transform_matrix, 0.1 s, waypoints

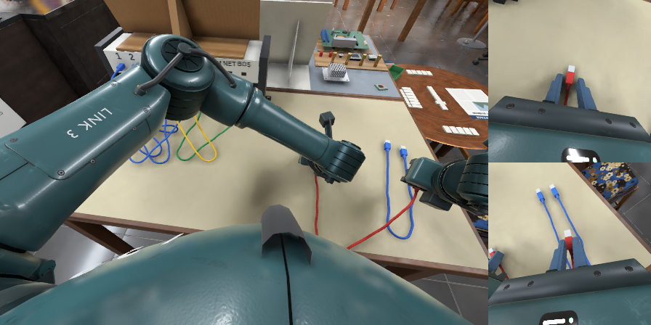R 397 -332 74, 53 -25 -81, -43 -90 0, 13. L 503 -134 16, 69 -3 -72, -4 -100 0, 28. Base. Head 8 52. Camera 104 11 462, 61 9 -79, 14 -99 0
right matrix: 0.730 -0.432 0.529 0.397 -0.348 -0.902 -0.255 -0.332 0.587 0.002 -0.809 0.074; gripper: 0.013
left matrix: 0.719 -0.041 0.694 0.503 -0.030 -0.999 -0.028 -0.134 0.694 -0.001 -0.720 0.016; gripper: 0.028
base: 0.000 0.000 0.000
head: 0.140 0.908

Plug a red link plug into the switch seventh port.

right matrix: 0.733 -0.430 0.527 0.397 -0.346 -0.903 -0.256 -0.332 0.585 0.006 -0.811 0.074; gripper: 0.000
left matrix: 0.719 -0.042 0.694 0.503 -0.031 -0.999 -0.028 -0.134 0.694 -0.002 -0.720 0.015
head: 0.137 0.903
